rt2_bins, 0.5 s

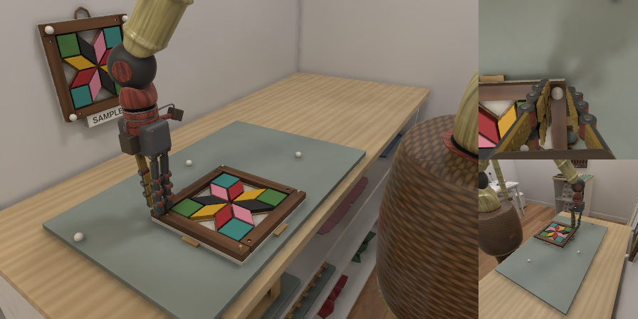R 562 321 65, 0 0 -100, 100 7 0, 24. Base. Camera 17 668 477, 59 -66 -46, -76 -65 -4

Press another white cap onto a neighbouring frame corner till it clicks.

0 143 157 154 129 127 128 201 128 128 128
